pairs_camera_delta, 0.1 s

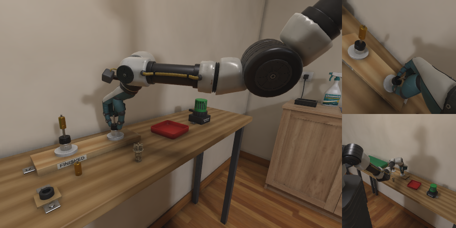R -190 35 560, -5 96 28, -86 -18 48, 15, tips 15 26 125, 15 68 126, 6 44 70, -10 41 62, -22 41 56. Base. Camera 1068, 4 -96 -28

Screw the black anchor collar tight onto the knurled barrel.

position x=+0 y=+0 z=+0 grip=+1 thumb thumb_x=-10 thumb_y=+0 thumb_z=+0 index index_x=+10 index_y=-1 index_z=+0 middle middle_x=+0 middle_y=+0 middle_z=-1 ring ring_x=+0 ring_y=+0 ring_z=+0 little little_x=+0 little_y=+0 little_z=+0 | base forward=+0 left=+0 turn_left=+0.0
